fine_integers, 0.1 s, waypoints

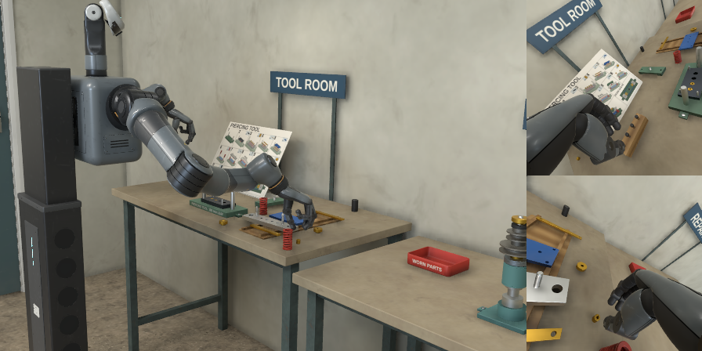R 507 -407 863, 6 -3 -100, 87 -49 7, 19, tips 16 29 124, 25 65 125, 6 65 124, -13 40 67. L 593 389 1020, 0 -1 -100, -88 47 0, 18, tips 17 -30 123, 25 -64 125, 6 -64 125, -13 -40 66. Base. Camera -741 -1735 1393, 63 75 -20, 77 -64 1
50651,-40714,86325,26625,15515,547,1893,1648,2920,12374,2511,6463,12477,560,6463,12441,-1309,4011,6699,59264,38908,102049,16183,-26849,29,1785,1688,-2960,12345,2503,-6381,12487,560,-6409,12510,-1311,-4027,6637,0,0,0

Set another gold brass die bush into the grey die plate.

50667,-40715,85712,26597,15534,575,1907,1655,2933,12298,2487,6484,12481,560,6481,12448,-1310,4011,6710,59199,38978,101434,16401,-26772,42,1850,1677,-2996,12348,2529,-6296,12482,560,-6416,12507,-1320,-4026,6648,-1,0,-8
